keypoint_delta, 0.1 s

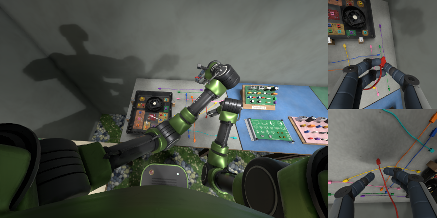R 332 686 384, -26 94 23, -90 -14 -42, 28, tips 0 -26 146, 12 11 143, -12 27 145. L 209 480 510, -25 84 48, 29 -41 87, 0, tips 0 10 147, 12 -11 144, -12 1 139. Base. Camera 792, 0 85 52, 100 0 0

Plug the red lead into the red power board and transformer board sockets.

R502508501502501502493498500t500500500i500506504m500504502 Lt500480490i500522488m500504497 B500500500
